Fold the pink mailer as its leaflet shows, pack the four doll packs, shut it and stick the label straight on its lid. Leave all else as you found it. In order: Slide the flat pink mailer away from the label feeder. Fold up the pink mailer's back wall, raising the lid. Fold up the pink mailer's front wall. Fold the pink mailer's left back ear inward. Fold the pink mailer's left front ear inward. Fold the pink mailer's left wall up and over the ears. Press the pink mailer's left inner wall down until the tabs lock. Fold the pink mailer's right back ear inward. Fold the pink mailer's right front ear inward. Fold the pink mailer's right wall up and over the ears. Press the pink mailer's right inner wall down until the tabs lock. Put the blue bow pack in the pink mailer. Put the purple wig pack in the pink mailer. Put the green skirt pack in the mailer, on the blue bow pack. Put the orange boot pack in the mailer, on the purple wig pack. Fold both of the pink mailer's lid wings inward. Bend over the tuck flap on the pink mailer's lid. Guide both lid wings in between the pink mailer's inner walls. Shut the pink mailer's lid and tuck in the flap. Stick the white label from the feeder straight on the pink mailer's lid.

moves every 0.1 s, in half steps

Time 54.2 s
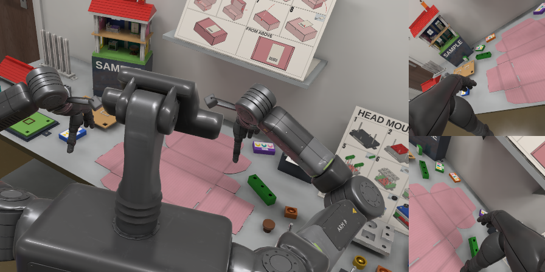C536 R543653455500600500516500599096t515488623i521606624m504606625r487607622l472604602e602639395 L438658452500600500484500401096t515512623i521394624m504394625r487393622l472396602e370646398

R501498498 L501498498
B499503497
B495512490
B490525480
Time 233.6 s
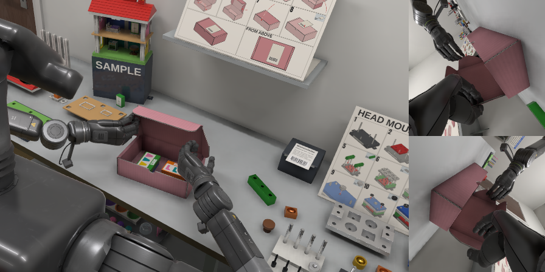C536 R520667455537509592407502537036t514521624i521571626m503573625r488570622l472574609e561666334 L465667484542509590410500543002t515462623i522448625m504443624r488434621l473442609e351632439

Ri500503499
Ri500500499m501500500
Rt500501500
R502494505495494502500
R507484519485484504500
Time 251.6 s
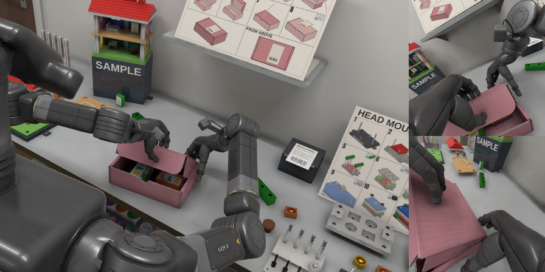C536 R515685463467590473463514592096t515490624i521603625m504603626r487604621l472602604e540659381 L491664452530593520470529409038t516478624i521427625m504424625r488425621l473426609e395636448

L497524492544498486500t500495500i500503500m500503500l500503500e500526496
L496524494545498484500m500503500l500503500e503524495
Ri501500500 L498522495544498486500
L499516497531500490500
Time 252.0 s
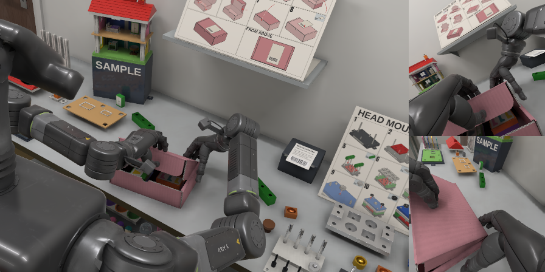C536 R515685463467590473463514592096t515490624i521604625m504603626r487604621l472602604e540659381 L491667451538582543474554420032t516475624i521428625m504427625r488425621l473429609e395641447

Li500501500
hold
Ri501498501
hold
L497508501505498498500
Ri501497501 L497522496515496496500
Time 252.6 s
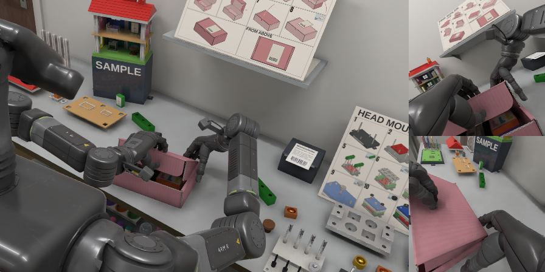C536 R515685463467590473463514592096t515490624i521604625m504603626r487604621l472602604e540659381 L491668451540578548475559424031t516474624i521429625m504427625r488425621l473429609e396643446

L497532492523496493500
L496536489525498494500
L497534492523498493500
Ri501497501 L496532494518498495500t500497499i500504499m500503499l500501500e509520491
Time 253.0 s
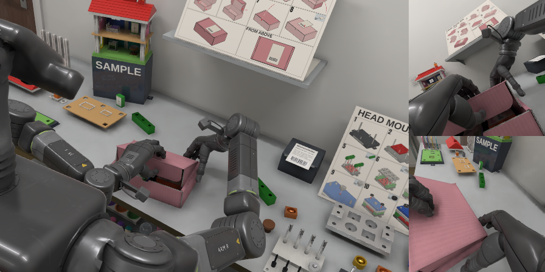C536 R515685464467590473464514592096t515490624i521604625m504603626r487604621l472602604e540659381 L490673449542568560479572433031t516474624i521429625m504427625r488425621l473429609e397649444

L498524495512498497500l500503500e507512494
Lm500503500
L499506502503500499500t500496500
Ll499500500
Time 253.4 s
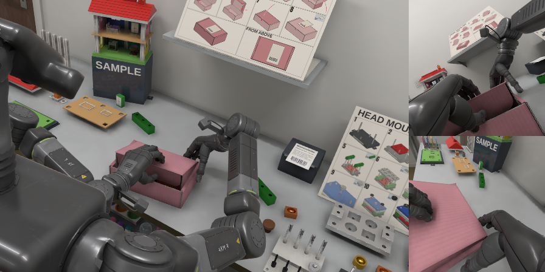C536 R515685464467590473464514592096t515490624i521603625m504603626r487604621l472602604e540659381 L490676448544564563481576437031t516475624i521430625m504428625r488425621l473431609e398650443

hold
Lt500495499
Ll500501500
Re512488497
Re526476492
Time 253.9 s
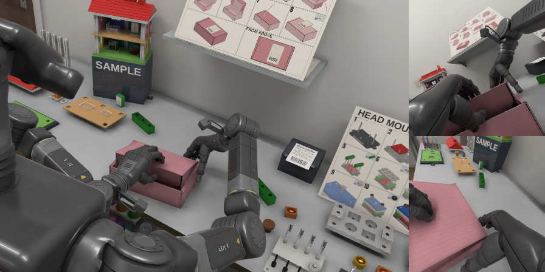C536 R515685464467591473464514592096t515490624i521603625m504603626r487604621l472602604e541658380 L490676448544564563481576437030t516474624i521430625m504428625r488425621l472431609e398650443

Re533468491
Ri502498500e532464493 Li500502500
Re529462494
Re527462495
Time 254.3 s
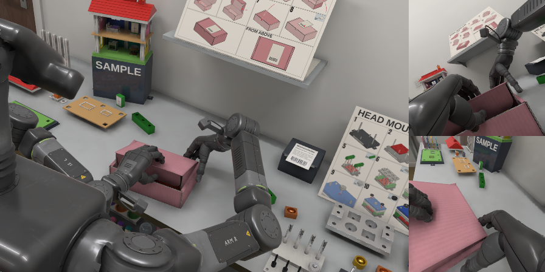C536 R515685464467591473464514592096t515490624i521602625m504603626r487604621l472602604e547652379 L490676448544564563481576438030t516475624i521430625m504428625r488425621l472431609e398650443

Re522466495 Lt501496500
Lt501497500i499501500m500501500
Ri502500500 Lt501498500
Ri502501499 Lt500499500i499500500
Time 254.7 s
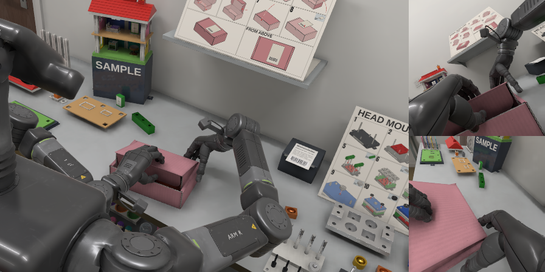C536 R515685464467590473464514592096t515490624i521601626m504603626r487604621l472602604e550647378 L490676448544564563481576437031t515475624i520430625m504428625r488425621l472431609e398650443

Ri502501499
Ri502501499 Lt501500500i500499500
Ri502502499 L500500504499498502500m500501500
R498498499i502503498 L503494504482488518500t501500500m500501500
R500498504i502504498 L506484501457478539500t499500500m500499500r500499500l500499500e547478500
R505492509i502505498 L506480496443480546500t499501500i500499500m500498500r500498500l500498500e547472503
